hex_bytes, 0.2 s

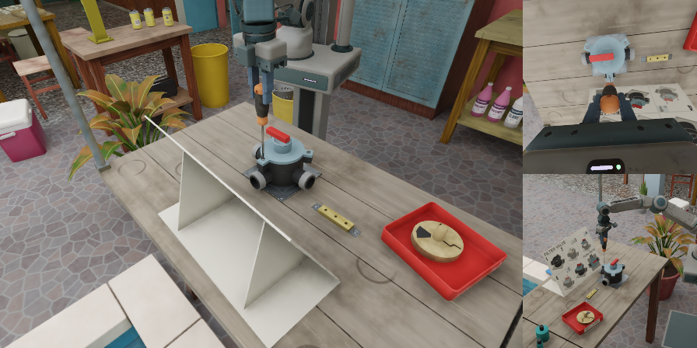R -10 310 635, 0 100 1, 67 0 -74, 30. Camera 581, -2 65 76, 100 3 0

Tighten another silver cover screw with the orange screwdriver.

7FA80085B8097FE8C1D13
